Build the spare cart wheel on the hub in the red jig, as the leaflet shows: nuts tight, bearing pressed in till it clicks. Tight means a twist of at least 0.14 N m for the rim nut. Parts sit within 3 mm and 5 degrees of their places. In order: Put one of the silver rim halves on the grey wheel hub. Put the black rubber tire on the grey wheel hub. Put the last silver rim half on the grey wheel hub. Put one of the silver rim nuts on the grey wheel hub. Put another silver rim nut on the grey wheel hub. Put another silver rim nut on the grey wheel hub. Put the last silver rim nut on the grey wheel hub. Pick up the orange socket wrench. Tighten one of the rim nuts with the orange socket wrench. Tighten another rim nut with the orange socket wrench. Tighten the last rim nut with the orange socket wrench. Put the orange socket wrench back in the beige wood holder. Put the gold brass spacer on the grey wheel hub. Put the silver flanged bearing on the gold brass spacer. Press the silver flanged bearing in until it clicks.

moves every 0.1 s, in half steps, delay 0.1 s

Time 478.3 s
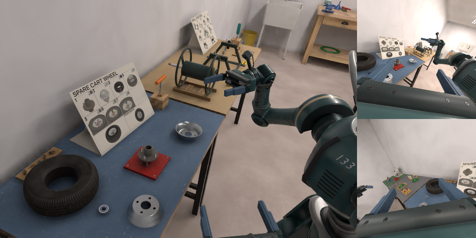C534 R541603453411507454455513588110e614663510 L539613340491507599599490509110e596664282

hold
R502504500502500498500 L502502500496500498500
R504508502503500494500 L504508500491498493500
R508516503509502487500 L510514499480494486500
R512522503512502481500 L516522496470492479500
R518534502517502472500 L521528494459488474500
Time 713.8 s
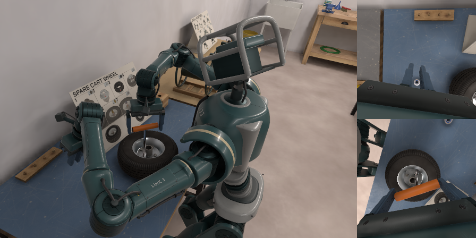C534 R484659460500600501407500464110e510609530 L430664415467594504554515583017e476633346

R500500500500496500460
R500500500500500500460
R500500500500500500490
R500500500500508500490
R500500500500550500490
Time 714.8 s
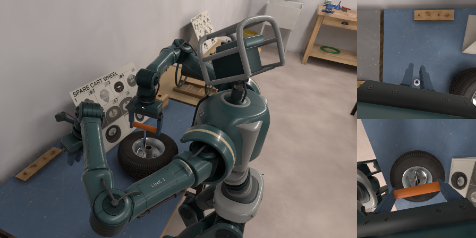C534 R484659460499600500411499545100e512604529 L429664415467594504554515583017e476633346

R500502500500624500500
R500502500500624500500
R500502500500624500500e520460484
R500502500500626500500
R500502498500626500500
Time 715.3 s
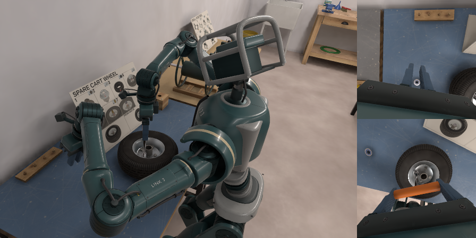C534 R484659460499600500501500600100e517595527 L430664415467594504554515583017e476633346

R500502498502624500500
R500502500500622500500
R500502500500618500500
R500502500500574500500
R500502500500530500500
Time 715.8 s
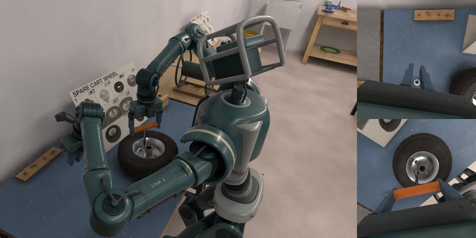C534 R484659460499600501588500547100e522585521 L430664415467594504554515583017e476633346

hold
hold
R500502500500498500510
hold
hold
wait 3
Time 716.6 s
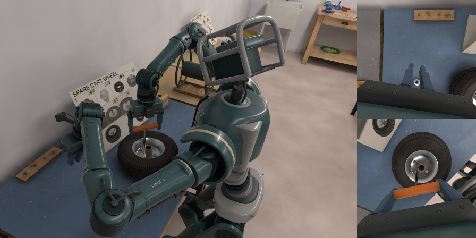C534 R484659460499600501591500542102e523584520 L430664415467594504554515583017e476633346

hold
hold
R500500500500492500500
R500500500500456500500
R500500500500416500500
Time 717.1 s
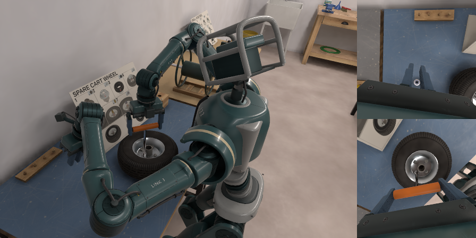C534 R484659460499600501588500547110e523584521 L430664415467594504554515583017e476633346

R498500500500396500500
R498500500500392500500e482530518
R500500500500390500500
R502500500500392500500
R500500500500392500500
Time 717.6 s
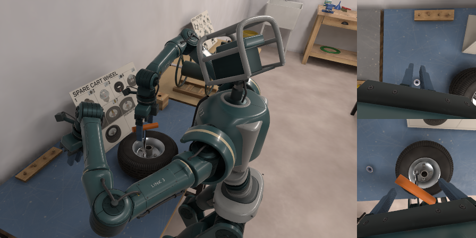C534 R484659460499600501514499599110e518592525 L430664415467594504554515583017e476633346

R500500500500392500500
R500500500500390500500
R500500500500390500500
R500500500500392500500
R500500500500392500500e490524505
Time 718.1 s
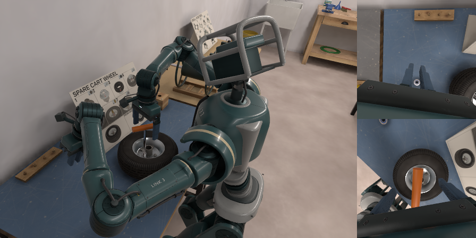C534 R484659460499600501426499567110e514601528 L430664415467594504554515583017e476633346

R500500500500392500500
R500500500500390500500
R500500498500390500500
R500500500500398500500
R500500500500436500500
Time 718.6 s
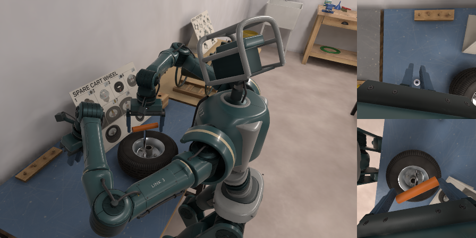C534 R484659460499600501403499476110e511608529 L429664415467594504554515583017e476633346

R500500500500474500460
R500500500500496500460
R500500500500502500460
R500500500500502500490
R500500500500508500490
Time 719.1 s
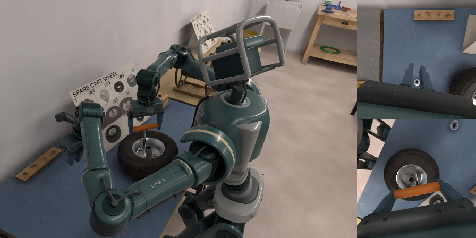C534 R484659460499600501409500458100e510610530 L430664415467594504554515583017e476633346

R500500500500550498490
R500500500500596498500e510472497
R500500500500620500500
R502500500500624500500
R500500500500624500500
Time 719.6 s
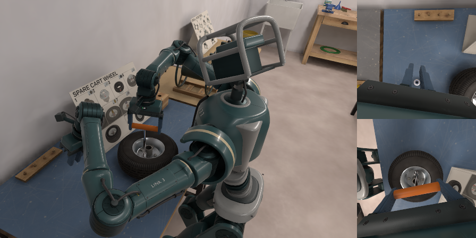C534 R484659460499600501403499524100e512606529 L430664415467594504554515583017e476633346

R500502500500624500500
R500502500500626500500
R500502500500626500500e517462488
R500502500500624500500
R500502498500622500500
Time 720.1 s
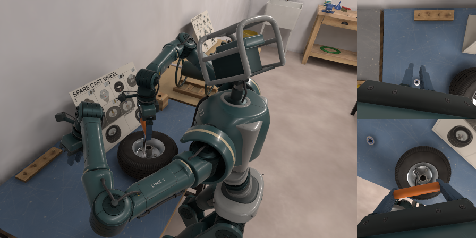C534 R484659460499600501480499598100e515597527 L430664415467594504554515583017e476633346

R500502498500624500500
R500502500500626500500
R500502500500626500500e526458475
R500502500500616500500
R500502500500576500500
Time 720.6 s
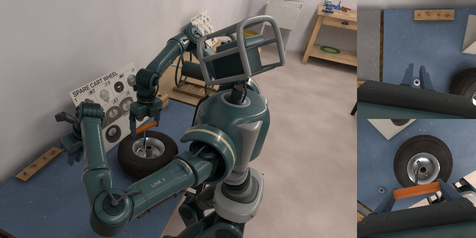C534 R484659460500600501579500561100e521587523 L430664415467594504554515583017e476633346

hold
hold
hold
R500502500500500500510
hold
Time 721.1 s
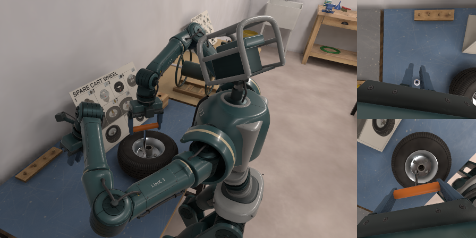C534 R484659460500600501591500542101e523584520 L430664415467594504554515583017e476633346

hold
hold
R500498500500472500500
R500500500500424500500
R498500500500390500500
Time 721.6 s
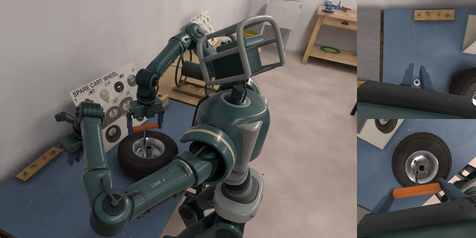C534 R484659460500600501584500554110e522585521 L430664415467594504554515583017e476633346

R498500500500376500500
R500498500498376502500
R500500500498376500500
R500500500500376500500
R500500498500378500500e485530508
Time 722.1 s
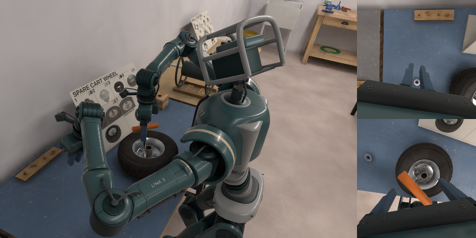C534 R484659460500600500490500600110e516595527 L430664415467594504554515583017e476633346

R500500498500374500500
R500500500500376500500
R500500500500376500500
R500500500498376500500
R500502500498378500500
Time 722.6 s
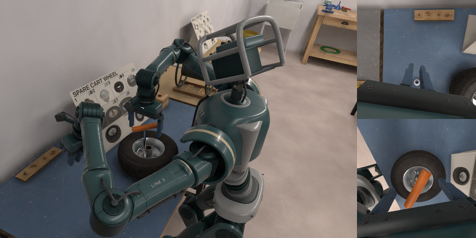C534 R484659460500600501406499534110e512604529 L429664415467594504554515583017e476633346

R500502500500378500500
R500500500500402500500
R500500500500450500500
R500500500500486500460
R500500500500498500460
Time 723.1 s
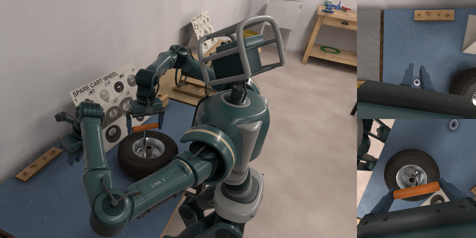C534 R484659460500600501409500459110e510611530 L429664415467594504554515583017e476633346

R500500500500500500460
R500500500500500500460
R500500500500502500490
R500500500500500500490
R500500500500522500490e504488500
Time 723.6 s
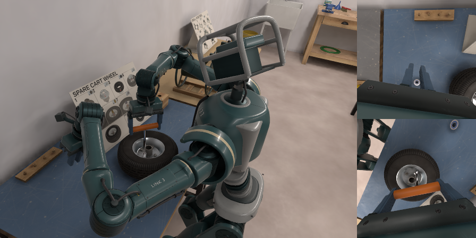C534 R484659460500600501409500459100e510611530 L430664415467594504554515583017e476633346

R500500500500562500500
R500500500500592500500
R500500500500600500500
R500500500500602500500
R500500500502602500500
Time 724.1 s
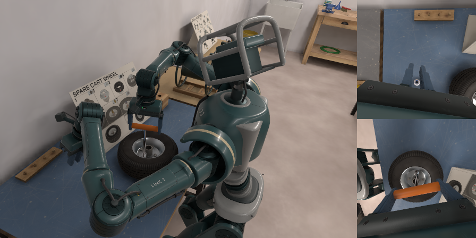C534 R484659460500600500403499522100e511607530 L430664415467594504554515583017e476633346

R500500500502602500500e513468493
R500500500500602500500
R502500500500602500500
R500500500500604500500
R500500500500584500500
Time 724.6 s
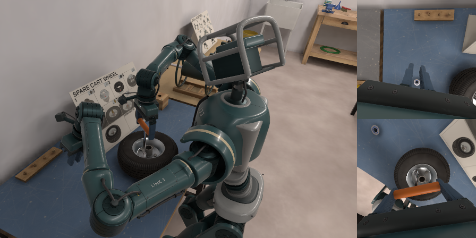C534 R484659460499600501459499591100e514599528 L430664415467594504554515583017e476633346

R500500500500550498500
R500500500500524500500
R500500500500516500500
R500500500500514500500
R500500500500514500500
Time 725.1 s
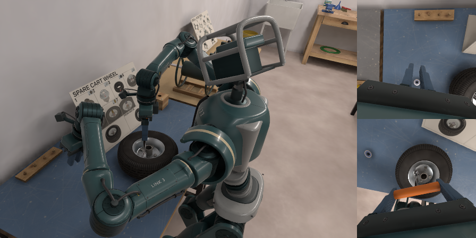C534 R484659460499600501495499600100e516596527 L430664415467594504554515583017e476633346

R500500500500514500500
R500500500500514500500
R500500500500514500500
R500500500500514500500
R500500500500514500500
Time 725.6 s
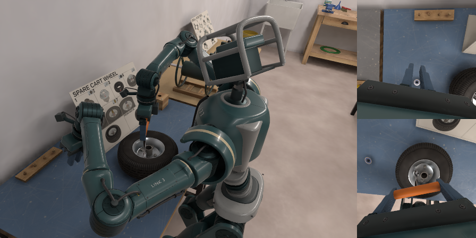C534 R484659460499600501507499600100e517595526 L430664415467594504554515583017e476633346

R500500500500514500500
R500500500500514500500
R500500500500516500500
R500500500500516500500
R500500500500516500500e506490495
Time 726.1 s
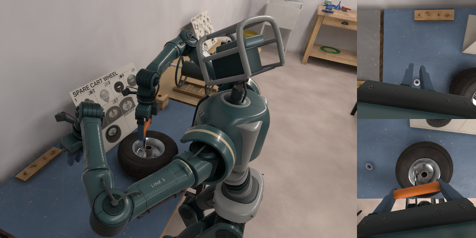C534 R484659460499600501520499598100e517594526 L430664415467594504554515583017e476633346

R500500500500514500500
R500500500500510500500
R500500500500506500500
R500500500500506498500
R500500500500506498500
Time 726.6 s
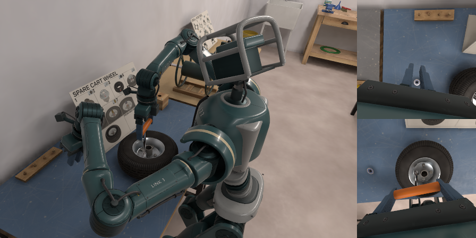C534 R484659460499600501528499596100e518592525 L430664415467594504554515583017e476633346

R500500500500498500500
hold
hold
hold
hold
R500500500500506500500
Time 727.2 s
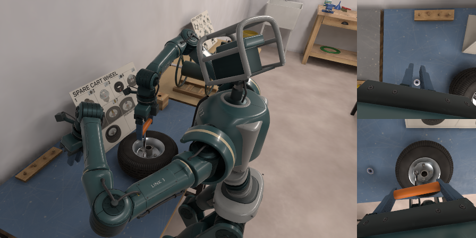C534 R484659460499600501528499596100e518592525 L429664415467594504554515583017e476633346

R500500500500512500500
hold
hold
hold
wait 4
R500500500500498500500
